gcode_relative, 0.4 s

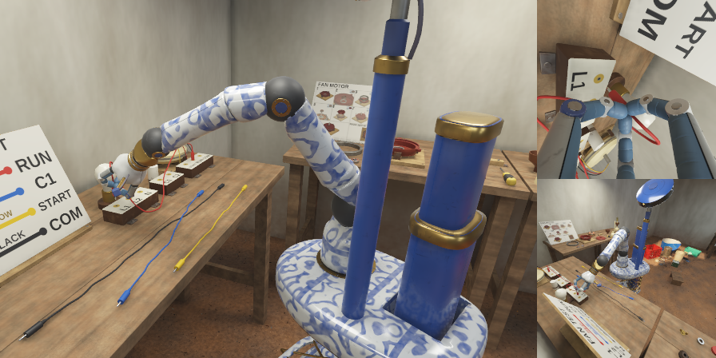R 604 382 104, 74 18 -64, 62 16 77, 1, tips 0 -7 130, 8 3 133, -9 3 133. Base. Camera -370 763 542, 64 -66 -39, -71 -70 3

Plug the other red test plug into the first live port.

G91 G1 X1.0 Y-0.2 Z-1.7 A0.0 B0.0 C0.0 S0.0
